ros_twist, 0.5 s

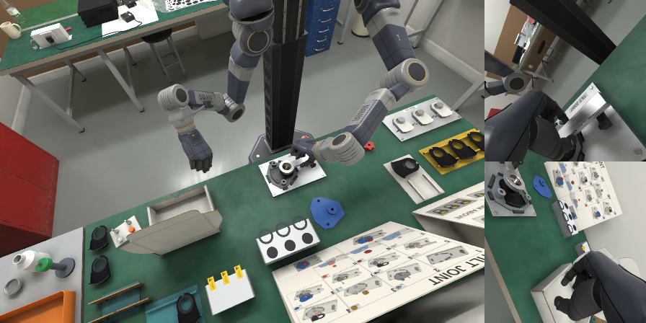R 301 -503 140, 14 -31 -94, 91 42 0, 10, tips 15 29 125, 15 64 125, 6 44 75, -10 40 66, -21 39 59. L 372 -164 59, 0 -31 -95, 100 1 -1, 10, tips 15 -29 124, 16 -62 125, 6 -45 63, -10 -43 56, -22 -42 51. Base. Camera 722 -434 778, -51 9 -85, 34 93 -11

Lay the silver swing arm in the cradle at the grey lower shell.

right_twist: {linear: {x: 0.000, y: 0.000, z: 0.000}, angular: {x: 0.00, y: 0.00, z: 0.00}}
right_gripper: {position: 0.010}
right_thumb: {thumb_x: 0.000, thumb_y: 0.000, thumb_z: 0.000}
right_index: {index_x: 0.000, index_y: 0.000, index_z: 0.000}
right_middle: {middle_x: 0.000, middle_y: 0.000, middle_z: 0.000}
right_ring: {ring_x: 0.000, ring_y: 0.000, ring_z: 0.000}
right_little: {little_x: 0.000, little_y: 0.000, little_z: 0.000}
left_twist: {linear: {x: 0.003, y: -0.004, z: -0.008}, angular: {x: 0.00, y: 0.03, z: -0.02}}
left_gripper: {position: 0.000}
left_thumb: {thumb_x: 0.000, thumb_y: 0.000, thumb_z: 0.000}
left_index: {index_x: 0.000, index_y: 0.000, index_z: 0.000}
left_middle: {middle_x: 0.000, middle_y: 0.000, middle_z: 0.000}
left_ring: {ring_x: 0.000, ring_y: 0.000, ring_z: 0.000}
left_little: {little_x: 0.000, little_y: 0.000, little_z: 0.000}
cmd_vel: {linear: {x: 0.000, y: 0.000}, angular: {z: 0.000}}
